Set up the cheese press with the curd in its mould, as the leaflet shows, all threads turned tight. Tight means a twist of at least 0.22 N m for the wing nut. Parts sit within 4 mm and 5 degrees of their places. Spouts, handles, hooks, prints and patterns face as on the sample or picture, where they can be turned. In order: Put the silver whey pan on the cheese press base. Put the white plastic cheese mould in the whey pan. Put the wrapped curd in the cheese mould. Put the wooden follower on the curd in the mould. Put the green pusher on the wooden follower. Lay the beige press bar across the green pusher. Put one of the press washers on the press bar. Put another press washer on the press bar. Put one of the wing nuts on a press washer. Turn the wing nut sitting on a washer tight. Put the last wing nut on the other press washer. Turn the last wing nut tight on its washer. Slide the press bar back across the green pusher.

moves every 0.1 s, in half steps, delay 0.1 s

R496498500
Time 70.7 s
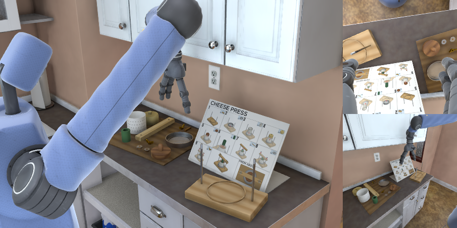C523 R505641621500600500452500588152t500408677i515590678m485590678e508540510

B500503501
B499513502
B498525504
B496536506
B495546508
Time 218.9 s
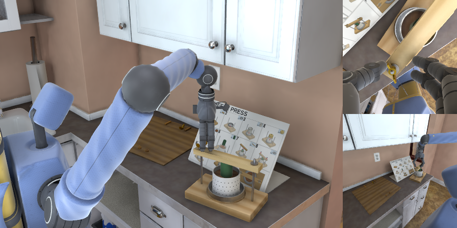C523 R533669584500600501496501400046t500464677i515532678m485533678e486578481

R486502528
R486500526t500502500
R490498516
hold
hold
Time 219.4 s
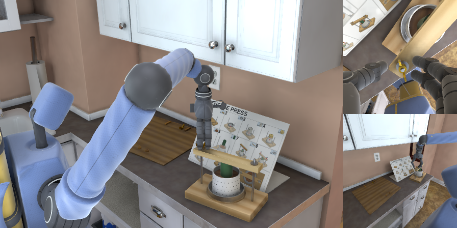C523 R531670589500600500496500400044t500466677i515532678m485533678e487577484

R496498500t500511500i500488500m500490500
Rt500516500m500488500
Rt500516500i500488500m500488500
Rt500515499
hold
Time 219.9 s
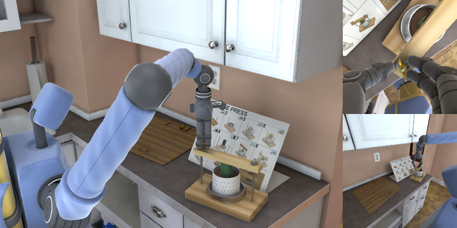C523 R531670589500600500496500400016t500482677i515520678m485522679e487577484

Rt500506499m500494499
Rm500492498
Rt500502499m500490498
Rt500503498m500489497
Rm500489496
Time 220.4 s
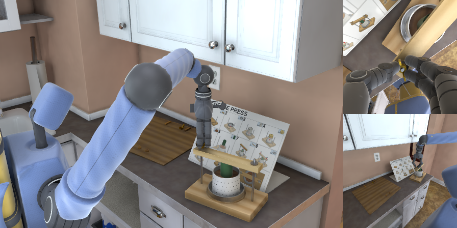C523 R531670589500600500496500400007t500489676i515518678m485519679e487577484

Rt500504497
Rm500490495
R498496502500506500500m500491495
R500496500500534500500
R500496498500562500500e516512494
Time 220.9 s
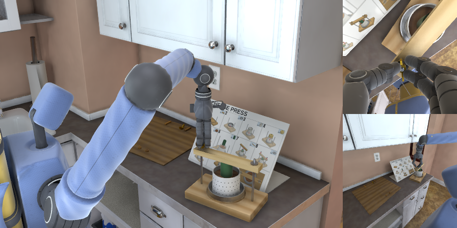C523 R531670589500600500491500400004t500491674i515518678m485517677e488578484

R500496498500576500500
R500496496500578500500
R498496496500578500500e516514492
R498496496500576500500t500499502m500500501
R498496498500560500500t500499503m500500502
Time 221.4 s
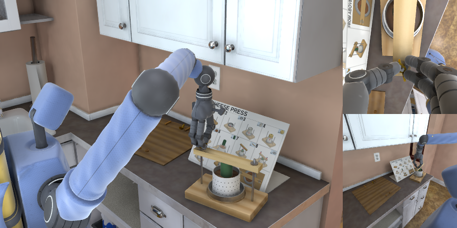C523 R531670587500600500428500430006t500490675i515518678m485519677e492582482

R496498498500546500500t500501503m500498502
R496500498498540500500t500503501m500494500
R496502498498538500500t500505499m500490498e506506498
R496502498500538500500t500506496m500487496
R496502498500536500500
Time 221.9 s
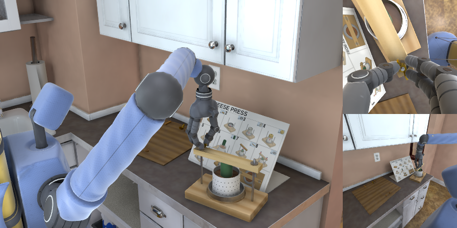C523 R531669587500600500406500465010t500488678i515518678m485522680e494583481

R496502500500524500500t500504495m500493496
Rt500508494m500492496
Rt500512492m500489495
Rt500515492m500484494
Rt500506494i500498500m500497497
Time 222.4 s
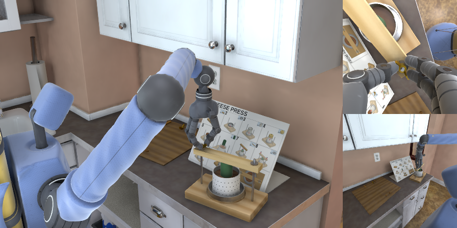C523 R531670586499600500403500476012t500487675i515518678m485524679e495584481

R496498500t500502495m500502498
Rt500498496m500507499
R496494500500506498500t500496499m500512501
Rt500494503m500514503
Rt500493506m500507503
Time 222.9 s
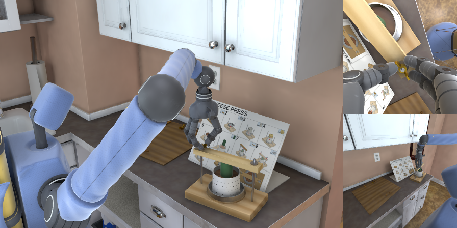C523 R531670586500600500402500478019t500483672i515517678m485533678e494584480

Rt500499505m500497501
R498498502t500500502
Rt500502500m500495499
Rt500501499m500498499
hold
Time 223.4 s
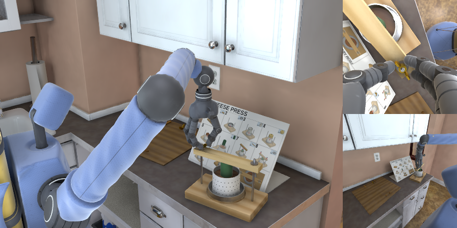C523 R531670586500600500402500479021t500480677i515517678m485532679e495584480

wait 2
R496482502e478482506
R496468502e456464512
R492464504e464472512
R490470510e482486510
R480476524
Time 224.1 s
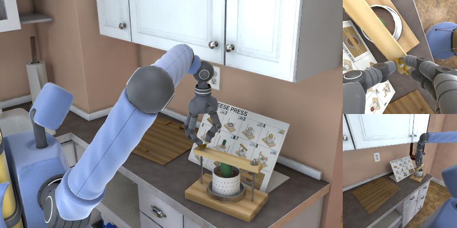C523 R530664587500600500402500479021t500480677i515517678m485532679e487578483

R466478538
R462482540
R468488534
R482492518
hold
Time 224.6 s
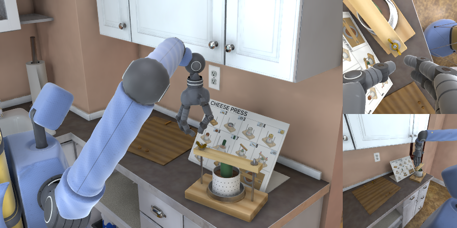C523 R523660596501600500402501479021t500480677i515517678m485532679e485575489

R498498500
hold
B500500501
B498503507
B494508520
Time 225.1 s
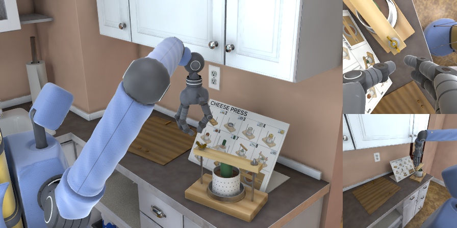C523 R523660596500600500402500478021t500480677i515517678m485532679e486576490

B489513533
B485518546
B482522556
B479524564
B477526570
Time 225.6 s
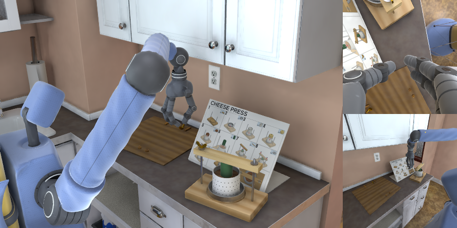C523 R503660625500600500407500463021t500480677i515517678m485532679e484575517

B477527572
B477527571
B478526568
B480524561
B483520553
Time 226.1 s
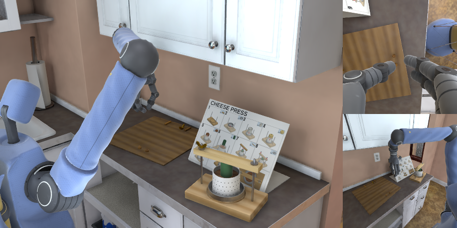C523 R463660664500600500421500439021t500480677i515517678m485532679e473575554

B487516542
B491511529
B495506515
hold
hold
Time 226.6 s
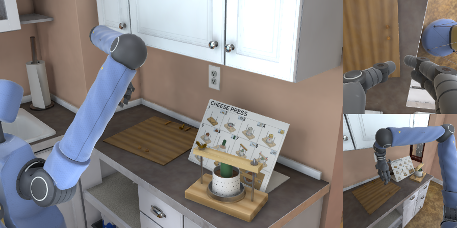C523 R443660677500600500428500430021t500480677i515517678m485532679e467576566

hold
hold
R494498500
R502508504502506498500
R510522510502514498500
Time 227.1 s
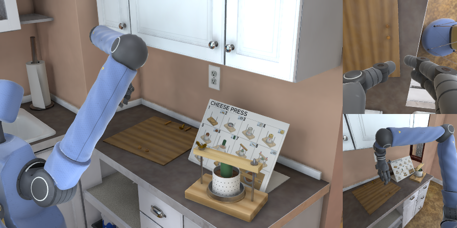C523 R443660677500600501428501431021t500480677i515517678m485532679e468576567

R520542518504524496500
R530558526506534494500
R540568534510542492500e544536524
R548572540512546492500e542536528
R552570544512548494500e542540532
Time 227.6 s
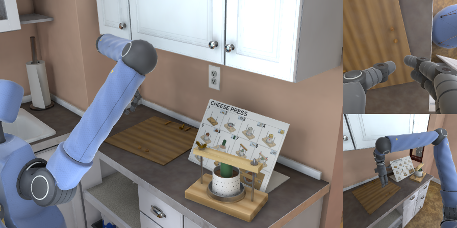C523 R452675684506600505410508456021t500480677i515517678m485532679e478584573

R556568548514548494500e540542534
R560562550514548494500e538542534
R562556550516550494500e534540534
R566550554516550496500e532540534
R570544558518550496500e530542536
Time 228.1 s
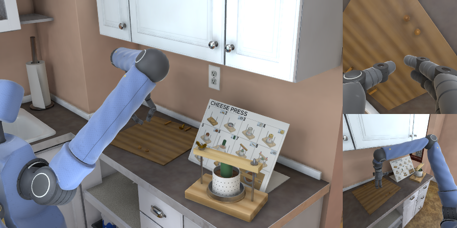C523 R470694698515598512401514503021t500480677i515517678m485532679e487594584

R572540560518550498500e528542536
R572534560518550500500e524540538
R576530560518550500500e522540540
R576528560516550502500e522542542
R578524562514550506500e518544546
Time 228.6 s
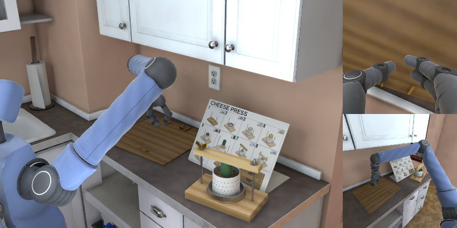C523 R491705715521596517414510551021t500480677i515517678m485532679e492605595

R578522564512548508500e514546552
R572518560506548512500e506546562
R562512550498542518500e496544572
R546504536490534522500e484538580
R528500520484524524500e472532584
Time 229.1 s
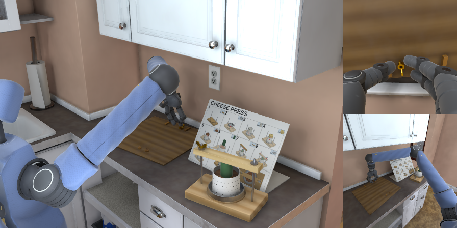C523 R511711731514598511444498583021t500480677i515517678m485532679e492616613

R510496506484516520500e470524572
R500496500488510516500e470512556
R496496498492506508500
R496494498
hold
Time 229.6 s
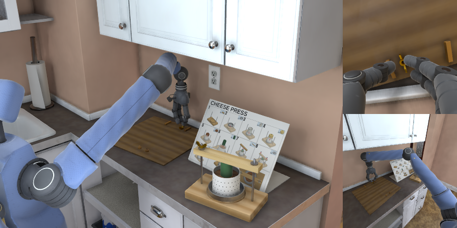C523 R513711732500600500454500589021t500480677i515517678m485532679e485617624

hold
hold
hold
hold
R496496500
hold
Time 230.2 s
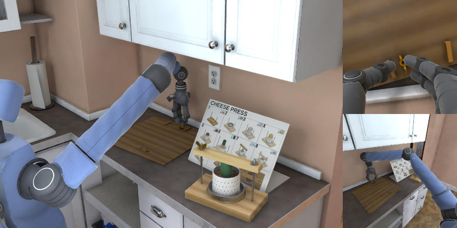C523 R513711732500600499454500589021t500480677i515517678m485532679e485617624

R496498500
hold
hold
Rt500506500
hold
hold
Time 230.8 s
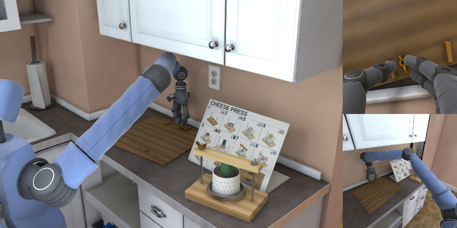C523 R513711732500600499454500589017t500484677i515517678m485532679e485617625

hold
hold
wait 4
R496508498
R494518498500502500500
R496522498
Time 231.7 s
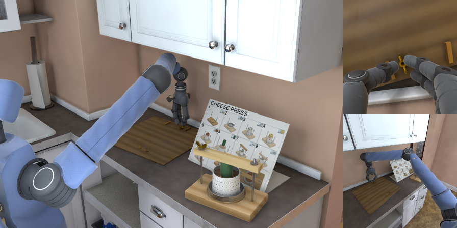C523 R512713732500600499455501589016t500486677i515517678m485532679e486619624

R498520500
R496520500
R496518498
hold
hold
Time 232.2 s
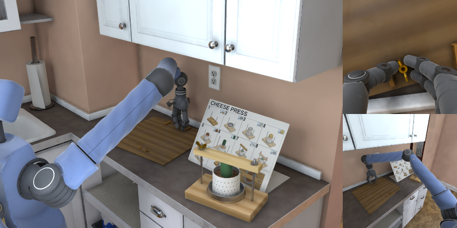C523 R512718732500600499455500589016t500486677i515517678m485532678e489621624

R496498500t500504499i500493498m500494500
Rm500495500
Ri500493498
Ri500494499
R498498498
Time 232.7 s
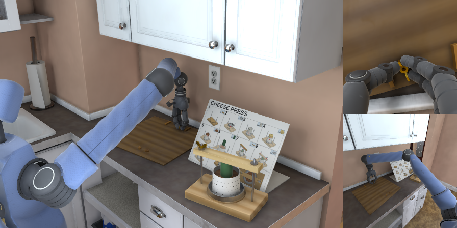C523 R512718732500600500455500589007t500489676i515510676m485528678e489621624

Rt500502499i500494498
Ri500493498
Rt500503499i500492497
Ri500492497
Rt500504499
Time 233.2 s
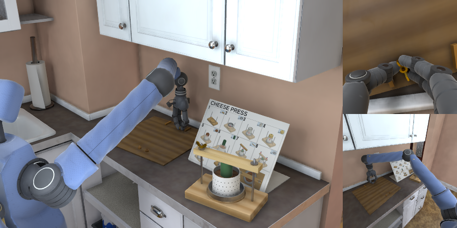C523 R512718732500600500455500589006t500489676i515506676m485528678e489621624

Rt500505498i500494497
hold
R498496500
R496486500
R494476498t500501499i500500499
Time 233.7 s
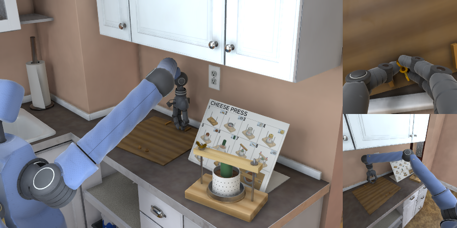C523 R512718732500600499455500589005t500489676i515506676m485528678e488621624

R488476488t500502499i500499499m500498500
R478484478t500503498i500499498m500497500
R462490462t500504498i500497498e516488462
R448490444i500496498m500497500e524484444
R436488432t500504499i500494498m500497500e530486434
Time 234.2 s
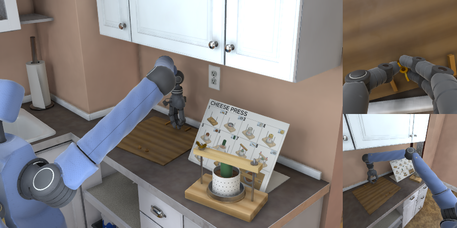C523 R505714724500600500455501589005t500489675i515508675m485527679e492616614

R428488428e520474432
R426484424500502502500e506462430
R426478424e508468432
R430470424e512480438
R432462426e510482440
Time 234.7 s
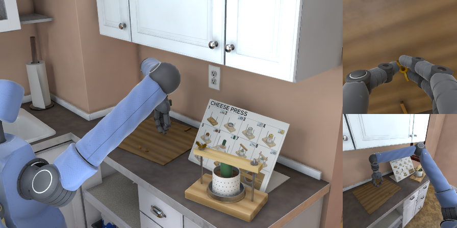C523 R486709703501600501456500590005t500489676i515507675m485526679e495607594

R436450432e502478444
R442436436e494472448
R448424444e488470452
R454416448e482468456
R460410454e476464460
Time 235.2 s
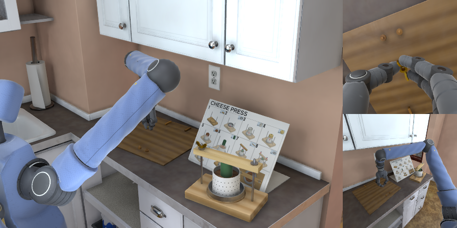C523 R471692686500600501456499590005t500489676i515507675m485526679e493599577

R464408458e472462464
R466406462e468460466
R466404462e456452464
R464402460e442442460
R462406460e428436456
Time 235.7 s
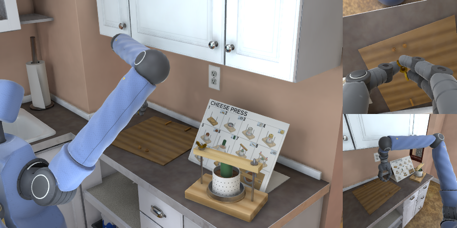C523 R462667675500600500456500590005t500489676i515507675m485526679e481586565

R462414462e412430452
R464424466e400430451
R474440474e426452466
R482460482e464478482
R492482490
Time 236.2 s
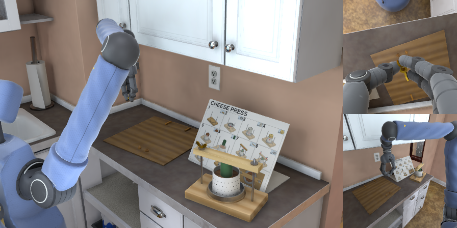C523 R454649667500600500456500590005t500489676i515507675m485526679e461571554

hold
hold
R494496500
hold
hold
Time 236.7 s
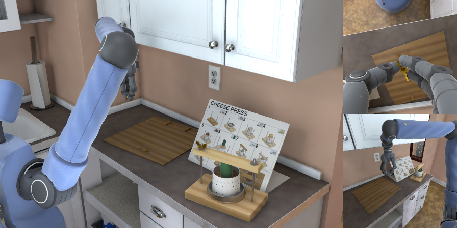C523 R454648666500600500456500590005t500489676i515507675m485526679e460570554

B501498497
B504491489
R500498498 B507482476
B511472463
B514464453
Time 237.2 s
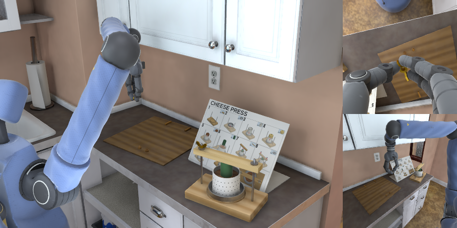C523 R468648656500600500462500593005t500489676i515507675m485526679e467571543

B516457444
B517452437
B518448433
B519447431
B518448432
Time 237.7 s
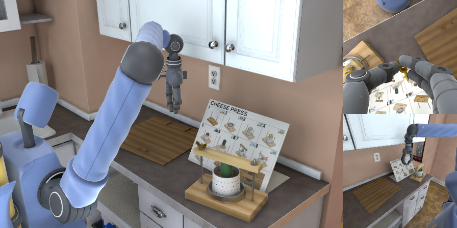C523 R513648613499600500486500599005t500489676i515507675m485526679e485571504

B517451436
B516456442
B514462450
B511470461
B508480473
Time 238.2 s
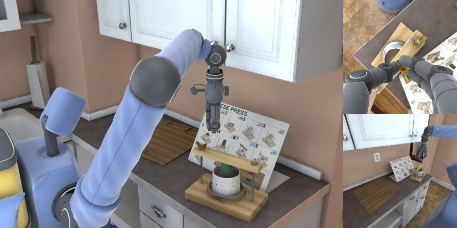C523 R542648569499600500506500600005t500489676i515507675m485526679e492570469

B504489485
hold
hold
hold
hold
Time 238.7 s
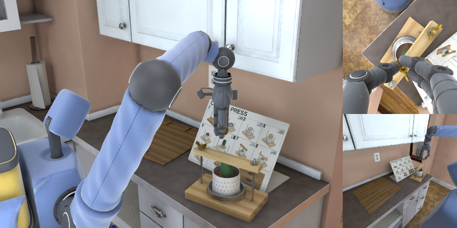C523 R545648564500600500509500600005t500489676i515507675m485526679e492570464

hold
hold
hold
hold
hold
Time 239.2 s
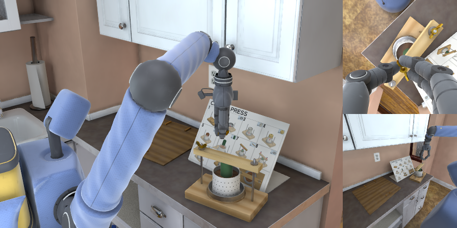C523 R545648563500600500509500600005t500489676i515507675m485526679e492571464

hold
R498498500500490500500
R498498500500478500500
R500500500500466500500
R504502500500456500500
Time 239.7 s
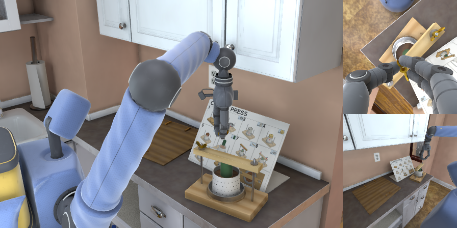C523 R545649563499600500493500600005t500489676i515507675m485526679e492570464

R512508498500448500500e494496502
R520514496500444498500e494496504
R528518494500442498500e502502502
R536522492500442500500e514506502
R536522494500442500500e536518496
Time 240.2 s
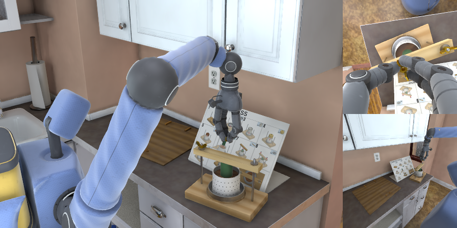C523 R553654562499600500443500582005t500489676i515507675m485526679e492570466

R530520496500440498500e534518494
R524518496500440498500e514508498
R516512498500442498500e518510498
R512510498500442500500e528518494
R514512496500442500500e518512496
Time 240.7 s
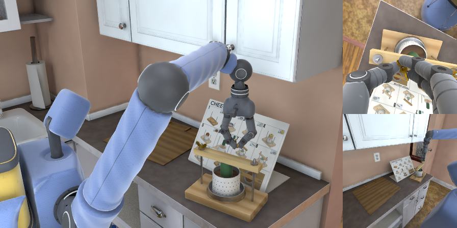C523 R560659560500600500408500538005t500489676i515507675m485526679e498573465

R514510496500442500500e506504498
R510506498500442498500e520512494
R508506498500442498500e522514492
R508508498500442500500e508506498
R504506500500444500500e498498502
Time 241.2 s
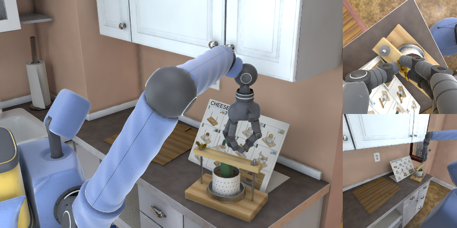C523 R564662559500600500402500483005t500489676i515507675m485526679e501575465

R502502500500450500500e508506498
R500498500500462500500e522516492
R500500500500474500500
R498498500500486500500
hold
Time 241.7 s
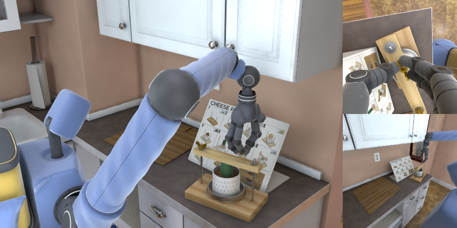C523 R565663559500600500412500452005t500489676i515507675m485526679e503576464

hold
hold
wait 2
R498498500
R498498498
hold
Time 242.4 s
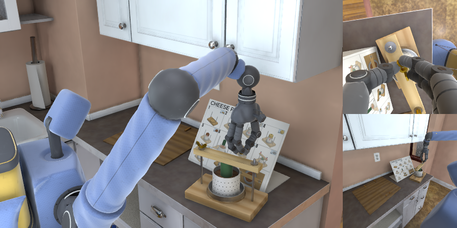C523 R565663559500600500412500452005t500489676i515507675m485526679e503576464

hold
hold
R510498498502504498500
R526502492504508498500
R534504486504510498500
R536504484504510496500
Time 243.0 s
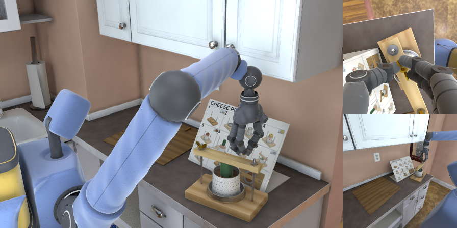C523 R569663557501600502410502456005t500489676i515507675m485526679e505578462

R530504488504510496500
R520506492502508498500
R508508498
R500510502
R496506500500500498500
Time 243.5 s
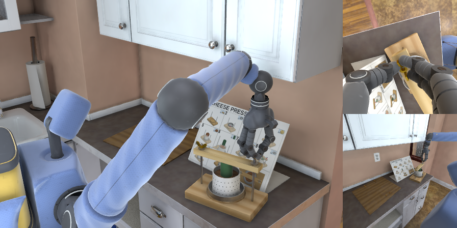C523 R576666555502600504408504462005t500489676i515507675m485526679e508581460

hold
hold
hold
R498504502
R498510502
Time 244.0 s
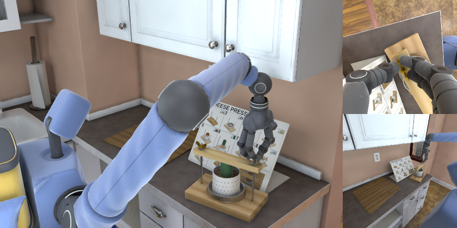C523 R576667555503600504408504462005t500489676i515507676m485526679e508581459

R496508500
R496502500
hold
hold
R496496500500522500500
